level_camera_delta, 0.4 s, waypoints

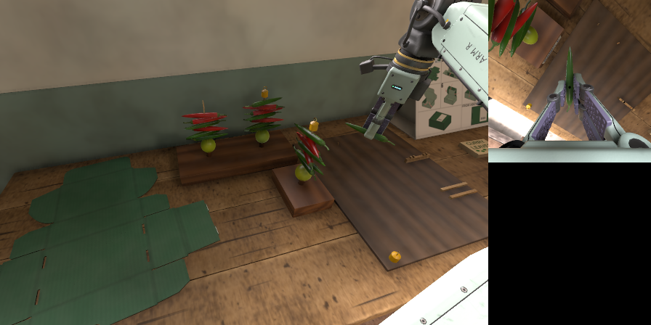R 302 305 478, -10 99 7, 60 1 80, 12. Base. Camera 1357, 0 65 76, 100 0 0

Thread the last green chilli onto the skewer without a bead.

R412445556501559500497 B500500500
